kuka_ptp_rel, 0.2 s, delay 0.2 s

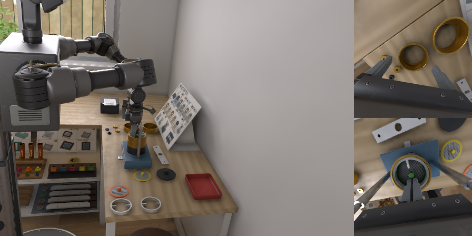R joints 95 -17 -112 78 -67 9 11, 458 99 897, 0 0 -100, -9 -100 0, 3. L joints 93 47 -124 92 -58 1 -4, 513 400 836, 0 -1 -100, 65 -76 0, 105. Torso joints 760. Base. Camera 162 -1164 1556, 35 85 -39, 94 -32 13

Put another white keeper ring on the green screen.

R: PTP_REL {A1 -0.16, A2 -0.01, A3 -0.10, A4 -0.07, A5 0.07, A6 -0.10, A7 -0.04}
R: GRIP(0.0)
L: PTP_REL {A1 -0.02, A2 -0.03, A3 0.00, A4 -0.08, A5 0.01, A6 0.05, A7 -0.04}
